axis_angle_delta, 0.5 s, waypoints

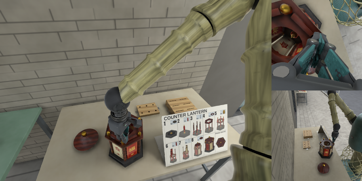R 438 -41 264, 0 0 -100, -71 71 0, 0. Base. Head -15 37. Camera 133 -23 763, 77 -21 -61, -26 -97 0

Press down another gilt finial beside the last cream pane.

position: 0.9 0.7 3.3; rotation: 0.01 0.93 -0.37 0.1
base: 0.0 0.0 0.0
